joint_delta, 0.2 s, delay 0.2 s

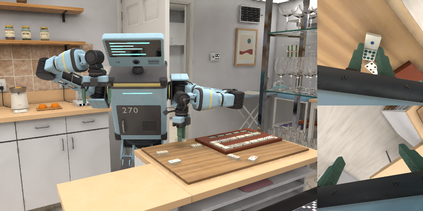R joints 148 42 -92 114 -60 98 -107, 396 -173 263, 0 0 -100, 0 100 0, 110. L joints 106 62 -80 140 88 -94 137, 339 241 56, 0 0 -100, -87 50 0, 26. Torso joints 417. Base. Camera 1624 155 470, -98 -2 -18, -2 100 -1

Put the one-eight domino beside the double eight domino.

R500501500500500500500500 L489700538502533512244489 B500500500
